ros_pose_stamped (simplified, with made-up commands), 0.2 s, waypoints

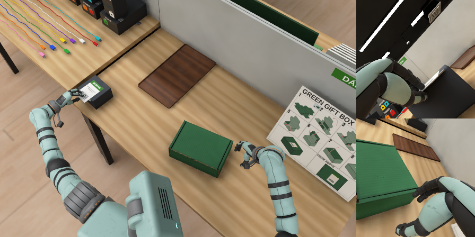R 570 -102 130, -20 21 -96, 73 68 -1, 56, tips 13 5 104, 18 74 105, 3 74 105. L 476 680 79, 76 -15 -64, -63 13 -77, 4, tips 13 -30 105, 18 -46 106, 4 -47 105. Base. Camera -36 -206 1356, 44 29 -85, 54 -84 -1
right_pose: {position: {x: 0.5696, y: -0.1024, z: 0.1305}, orientation: {x: -0.396, y: -0.907, z: -0.055, w: 0.135}}
right_gripper: {position: 0.0561}
right_thumb: {thumb_x: 0.0130, thumb_y: 0.0053, thumb_z: 0.1043}
right_index: {index_x: 0.0181, index_y: 0.0740, index_z: 0.1053}
right_middle: {middle_x: 0.0033, middle_y: 0.0739, middle_z: 0.1053}
left_pose: {position: {x: 0.4761, y: 0.6801, z: 0.0789}, orientation: {x: -0.574, y: 0.700, z: -0.328, w: 0.271}}
left_gripper: {position: 0.0040}
left_thumb: {thumb_x: 0.0129, thumb_y: -0.0300, thumb_z: 0.1051}
left_index: {index_x: 0.0178, index_y: -0.0457, index_z: 0.1058}
left_middle: {middle_x: 0.0038, middle_y: -0.0474, middle_z: 0.1055}
base: {forward: 0.0000, left: 0.0000, turn_left: 0.000}

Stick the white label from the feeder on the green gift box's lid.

right_pose: {position: {x: 0.5691, y: -0.1022, z: 0.1308}, orientation: {x: -0.396, y: -0.906, z: -0.055, w: 0.136}}
right_gripper: {position: 0.0575}
right_thumb: {thumb_x: 0.0129, thumb_y: 0.0052, thumb_z: 0.1043}
right_index: {index_x: 0.0180, index_y: 0.0738, index_z: 0.1056}
right_middle: {middle_x: 0.0030, middle_y: 0.0735, middle_z: 0.1053}
left_pose: {position: {x: 0.4510, y: 0.6846, z: 0.1324}, orientation: {x: -0.575, y: 0.699, z: -0.328, w: 0.269}}
left_gripper: {position: 0.0000}
left_thumb: {thumb_x: 0.0139, thumb_y: -0.0428, thumb_z: 0.1000}
left_index: {index_x: 0.0168, index_y: -0.0331, index_z: 0.1015}
left_middle: {middle_x: 0.0037, middle_y: -0.0400, middle_z: 0.1028}
base: {forward: -0.0002, left: 0.0001, turn_left: 0.000}
